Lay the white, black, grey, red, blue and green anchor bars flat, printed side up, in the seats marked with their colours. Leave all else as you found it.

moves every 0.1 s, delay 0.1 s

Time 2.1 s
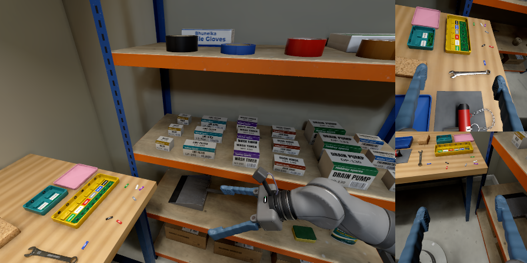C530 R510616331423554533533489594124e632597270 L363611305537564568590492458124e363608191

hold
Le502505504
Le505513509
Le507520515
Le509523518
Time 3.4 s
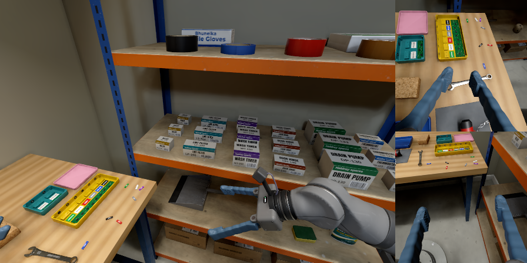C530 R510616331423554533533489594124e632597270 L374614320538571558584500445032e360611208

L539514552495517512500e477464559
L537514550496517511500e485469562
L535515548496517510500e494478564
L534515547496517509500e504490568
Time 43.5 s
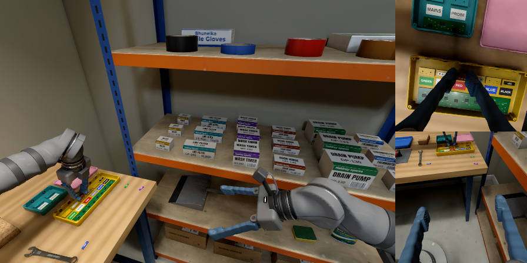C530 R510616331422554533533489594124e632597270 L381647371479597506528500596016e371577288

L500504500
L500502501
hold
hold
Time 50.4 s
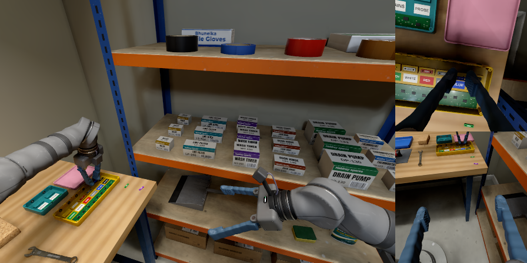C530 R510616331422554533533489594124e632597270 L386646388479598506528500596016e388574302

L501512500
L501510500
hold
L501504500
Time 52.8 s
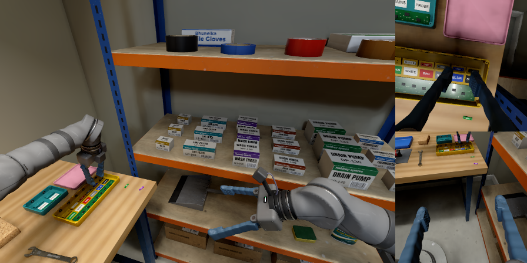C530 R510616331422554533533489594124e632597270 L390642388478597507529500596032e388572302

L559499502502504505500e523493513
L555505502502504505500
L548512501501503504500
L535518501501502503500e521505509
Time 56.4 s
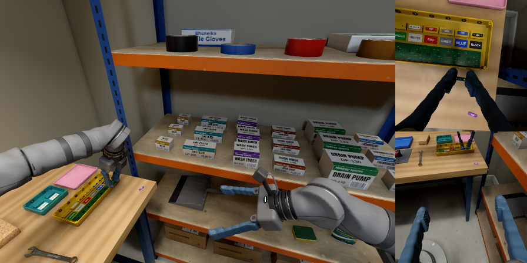C530 R510616331422554533533489594124e632597270 L407641380471595510532500595016e388567303

L445500453
L445501454498498497500
L447501455498498497500
L451502458498498497500
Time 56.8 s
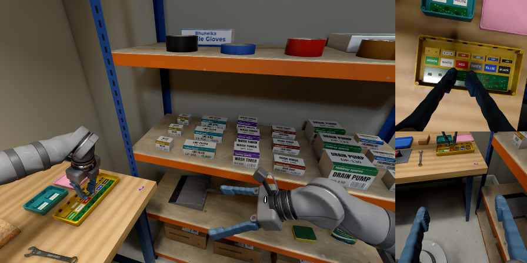C530 R510616331422554533532489594124e632597270 L387641363474596508530500595017e366566285

L461507466499498497500
L472512476
L484511487
L492507494
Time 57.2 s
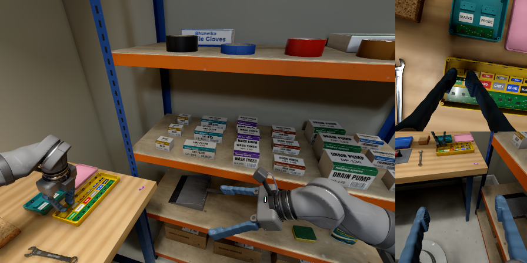C530 R510616331422554533533489594124e632597270 L377643355476597507528500596017e359566276

L497503498
hold
hold
hold
L500507500
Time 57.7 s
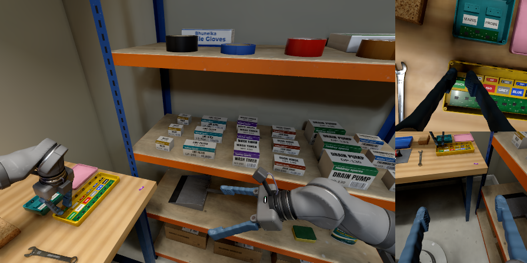C530 R510616331422554533533489594124e632597270 L376644354476597507528500596017e358567274

L500514500
L500516500
L500513500
L500508500
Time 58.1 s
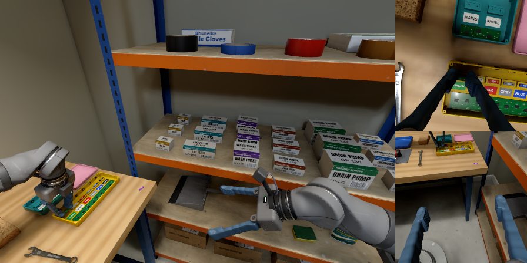C530 R510616331422554533533489594124e632597270 L376647354476597507528500596017e358569274

hold
hold
L499502500
L499502501
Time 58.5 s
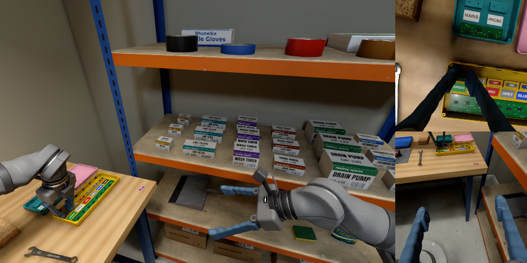C530 R510616331422554533533489594124e632597270 L376649354476597507528500596017e359570274

hold
L498502501
L498502500500500500510
L498502500500500500505
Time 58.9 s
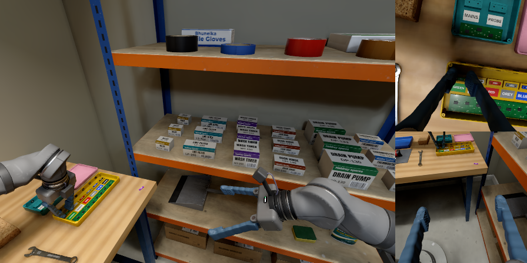C530 R510616331422554533533489594124e632597270 L376649354477597507528500596017e359570274

hold
hold
hold
hold
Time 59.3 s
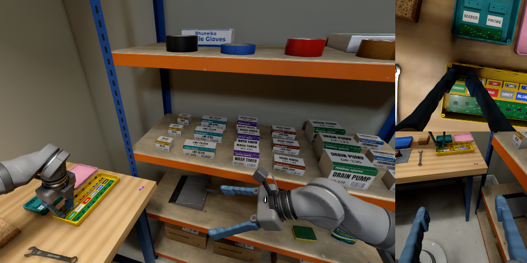C530 R510616331422554533533489594124e632597270 L375649354477597507528500596022e359570274

hold
hold
L500493499
L500483499
L501471500500500501500
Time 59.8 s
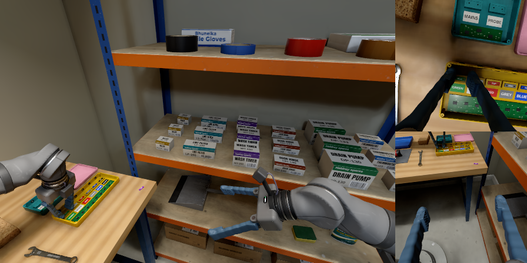C530 R510616331422554533533489594124e632597270 L375649354477597507528500596022e359569274

L503462500500500502538
L508455498500500503500
L515450495501500504500
L526453492501500504500
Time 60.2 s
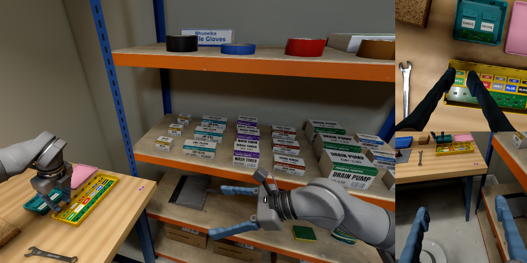C530 R510616331422554533533489594124e632597270 L377636354475596507528500596022e358565274

L536461490501500504500
L542475488501500504500
L544487487501500504500
L540495489500500504500
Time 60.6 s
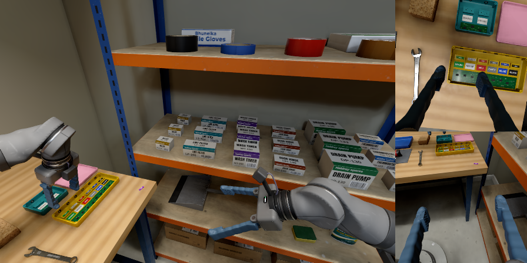C530 R510616331422554533533489594124e632597270 L388624350470595509528499596060e359558276

L532499491500500503500
L521500494
hold
hold
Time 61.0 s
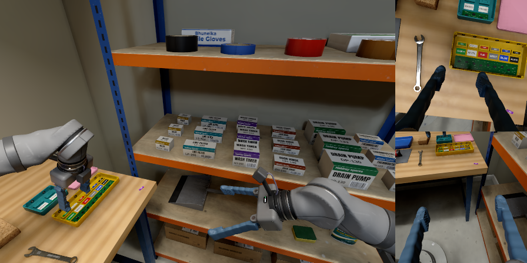C530 R510616331422554533533489594124e632597270 L398624347467594510528500596060e362557280

hold
hold
hold
hold
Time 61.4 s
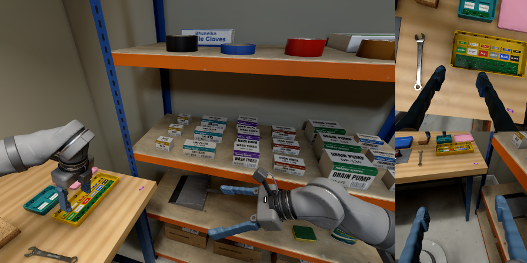C530 R510616331422554533533489594124e632597270 L398624347467594510528500596060e363557281

hold
hold
hold
hold
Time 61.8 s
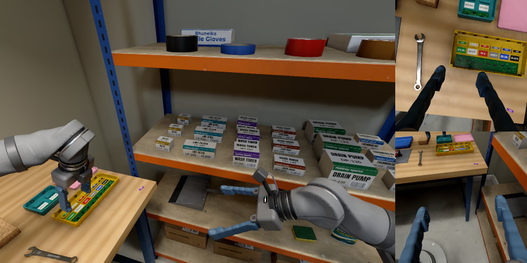C530 R510616331422554533533489594124e632597270 L398624347467594510528500596060e363557281

done
